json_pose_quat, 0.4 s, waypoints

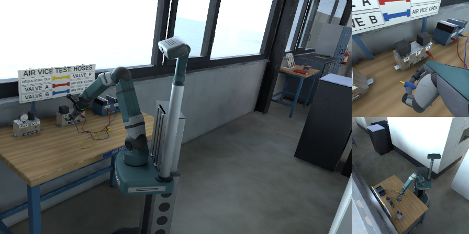R 418 -451 82, 62 9 -78, -29 -89 -34, 3, tips 18 33 106, 18 58 107, 6 45 63. Base. Camera 319 1305 861, -30 -88 -36, -95 27 15
{"arm": {"position": [0.418, -0.451, 0.082], "rotation": [0.119, -0.921, 0.200, -0.312], "gripper": 0.003, "thumb": [0.018, 0.033, 0.106], "index": [0.018, 0.058, 0.107], "middle": [0.006, 0.045, 0.063]}, "base": [0.000, 0.000, 0.000]}

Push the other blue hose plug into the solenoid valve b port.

{"arm": {"position": [0.372, -0.500, 0.074], "rotation": [0.158, -0.839, 0.401, -0.331], "gripper": 0.001, "thumb": [0.018, 0.042, 0.101], "index": [0.020, 0.049, 0.104]}}
